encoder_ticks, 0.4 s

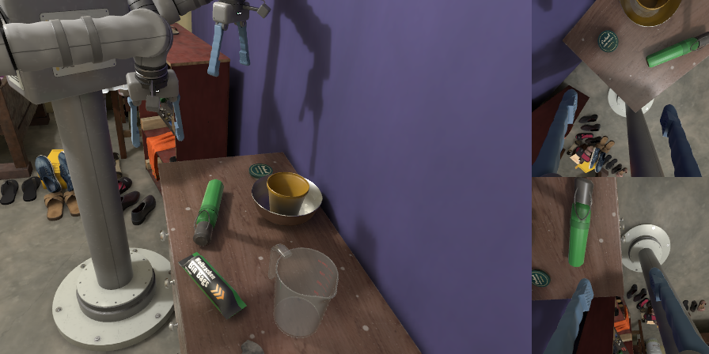R joints 99 24 -89 97 -105 108 -116, 464 -21 247, -17 12 -98, -43 -90 -4, 86. L joints 134 54 -112 116 -98 113 -152, 421 253 355, 0 0 -100, 12 -99 0, 124. Camera 1138 -456 673, -51 66 -56, 75 66 9
3170,2319,1031,3155,851,3281,733,86,3577,2657,769,3365,930,3333,314,124

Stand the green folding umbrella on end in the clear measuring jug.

3052,2231,1021,2925,839,3196,810,86,3576,2657,769,3365,930,3333,314,124
